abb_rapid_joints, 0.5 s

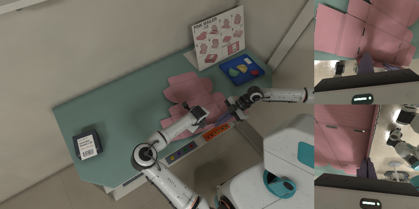R joints 99 52 -105 112 -68 52 -36, 431 -86 895, 3 56 -83, -100 5 0, 3. L joints 103 28 -102 105 -85 63 -80, 462 17 897, 15 -28 -95, 38 -87 32, 0. Torso joints 303. Base. Camera 102 419 1902, 48 -21 -85, -40 -92 0
T_ROB_R: MoveAbsJ [99.4,51.9,-104.9,111.9,-67.6,52.0,-36.1], vmax, fine, tool0;
T_ROB_R: g_MoveTo 2.6;
T_ROB_L: MoveAbsJ [102.7,28.2,-102.5,105.0,-85.5,63.1,-79.8], vmax, fine, tool0;
T_ROB_L: g_MoveTo 0.0;
Set_torso [303.0];
Set_base [0.0,0.0,0.0];

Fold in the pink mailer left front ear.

T_ROB_R: MoveAbsJ [98.7,52.3,-105.0,111.9,-67.3,51.0,-35.8], vmax, fine, tool0;
T_ROB_R: g_MoveTo 0.0;
T_ROB_L: MoveAbsJ [101.7,33.4,-102.1,102.6,-83.6,64.2,-88.0], vmax, fine, tool0;
